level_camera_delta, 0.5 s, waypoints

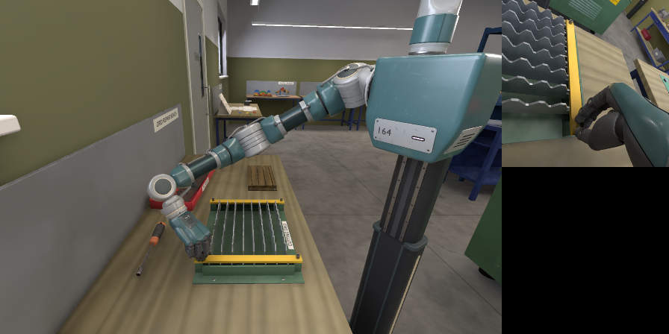R -142 493 526, -1 100 0, 88 1 -47, 3, tips 14 35 125, 24 54 126, 7 53 126, -10 41 66, -21 39 59. Base. Camera 553, 1 38 93, 100 -2 0

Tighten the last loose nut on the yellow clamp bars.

R500500502499617501497t503517494i498493496m499493495r500500495l501501495 B500499500
